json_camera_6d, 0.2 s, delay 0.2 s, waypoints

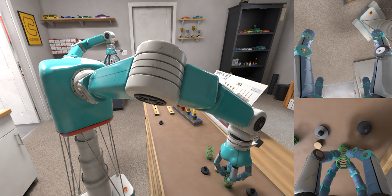R 270 251 440, 3 93 37, -45 34 -82, 21, tips 0 -17 122, 17 0 122, 0 18 122, -17 0 122. L -287 -283 1128, 3 93 36, 61 27 -74, 126, tips 0 73 123, 73 0 123, 0 -73 123, -73 0 123. Base. Camera 1327, -4 -93 -37
{"right": {"position": [0.270, 0.251, 0.440], "rotation": [0.890, 0.138, -0.435, -0.455, 0.342, -0.822], "gripper": 0.021, "thumb": [0.000, -0.017, 0.122], "index": [0.017, 0.000, 0.122], "middle": [0.000, 0.018, 0.122], "ring": [-0.017, 0.000, 0.122]}, "left": {"position": [-0.287, -0.283, 1.128], "rotation": [0.793, -0.242, 0.559, 0.608, 0.274, -0.745], "gripper": 0.126, "thumb": [0.000, 0.073, 0.123], "index": [0.073, 0.000, 0.123], "middle": [0.000, -0.073, 0.123], "ring": [-0.073, 0.000, 0.123]}, "base": [0.000, 0.000, 0.000]}

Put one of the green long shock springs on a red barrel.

{"right": {"position": [0.269, 0.207, 0.441], "rotation": [0.885, 0.142, -0.442, -0.463, 0.340, -0.818], "gripper": 0.006, "thumb": [0.000, -0.006, 0.117], "index": [0.000, 0.000, 0.113], "middle": [0.000, 0.001, 0.114], "ring": [-0.001, 0.000, 0.114]}, "left": {"position": [-0.287, -0.283, 1.128], "rotation": [0.793, -0.253, 0.555, 0.609, 0.275, -0.744], "gripper": 0.126, "thumb": [0.000, 0.073, 0.123], "index": [0.073, 0.000, 0.123], "middle": [0.000, -0.073, 0.123], "ring": [-0.073, 0.000, 0.123]}, "base": [0.000, 0.000, 0.000]}
